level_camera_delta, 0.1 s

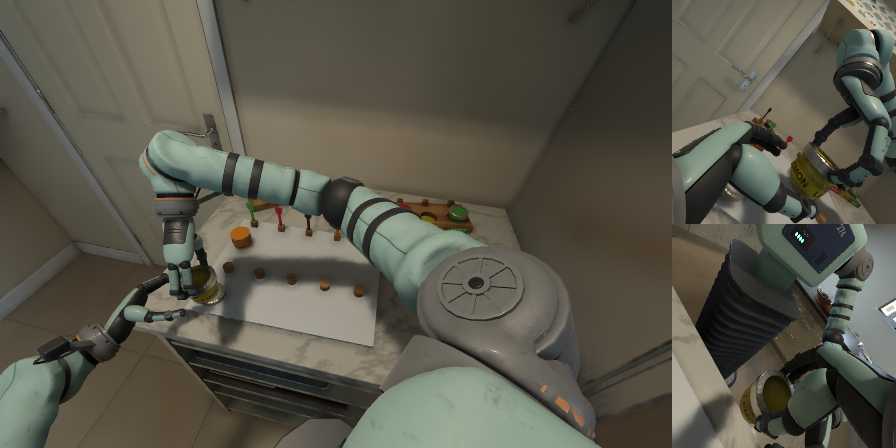R -232 403 288, 0 100 0, 6 0 -100, 52, tips 14 7 104, 18 71 105, 3 71 105. L -269 439 276, 95 3 31, 31 0 -95, 68, tips 13 1 104, 18 -80 105, 3 -80 105. Base. Head -48 41. Camera 588, 2 68 73, 100 -4 0

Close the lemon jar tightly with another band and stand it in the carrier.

R501500501500500500485t502523497i499486499m501493499 L531501510500500500500t500500500i500500500m500500500 B500500500
